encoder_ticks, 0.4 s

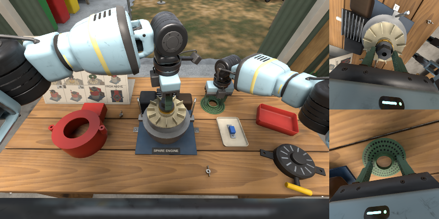R joints 104 24 -98 53 -91 74 -149, 638 -237 15, -1 -1 -100, -1 -100 1, 68. L joints 116 11 -86 87 91 -94 -3, 492 -6 195, -1 0 -100, -98 -18 1, 47. Torso joints 421. Base. Head 0 52. Camera 181 0 542, 62 0 -79, 0 -100 0
3232,2318,929,2654,1016,2892,354,68,3366,2170,1069,3038,3081,975,2012,47,421,0,0,2048,2049,2639

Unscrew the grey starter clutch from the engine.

3231,2317,929,2652,1016,2892,352,68,3359,2171,1074,3042,3072,973,1411,47,422,0,0,2048,2050,2638
